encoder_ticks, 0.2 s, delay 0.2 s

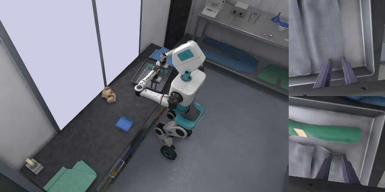R joints 109 49 -120 110 97 -71 135, 430 -234 25, -1 1 -100, -98 -20 0, 30. L joints 83 11 -89 100 83 -91 10, 384 -18 23, 0 0 -100, -98 -20 0, 30. Torso joints 251. Base. Camera -290 1231 1639, 33 -53 -78, -81 -58 6
3286,2605,684,3299,3154,1236,3581,30,2994,2174,1036,3184,2994,1012,2167,30,251,0,0,2048

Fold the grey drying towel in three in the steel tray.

3282,2604,680,3308,3140,1243,3594,30,2986,2172,1030,3189,2985,1018,2175,30,251,0,0,2048
